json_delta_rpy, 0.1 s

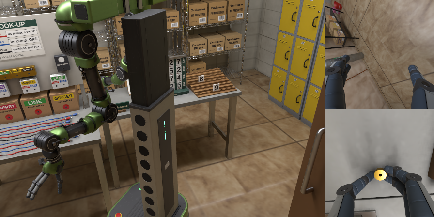R 601 -386 757, 0 0 -100, -73 68 0, 20, tips 0 -19 146, 12 19 147, -12 16 147. L 86 562 919, 1 59 -81, -2 -81 -59, 126, tips 0 75 145, 12 -74 147, -12 -74 147. Base. Camera -788 988 1760, 46 -74 -49, -86 -50 -6

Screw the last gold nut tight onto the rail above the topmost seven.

{"right": {"position": {"x": -0.1, "y": -0.4, "z": 4.6}, "grip": 0.03, "thumb": {"thumb_x": 0.0, "thumb_y": 3.7, "thumb_z": -1.2}, "index": {"index_x": 0.0, "index_y": -2.1, "index_z": -0.2}, "middle": {"middle_x": 0.0, "middle_y": -2.3, "middle_z": -0.1}}}
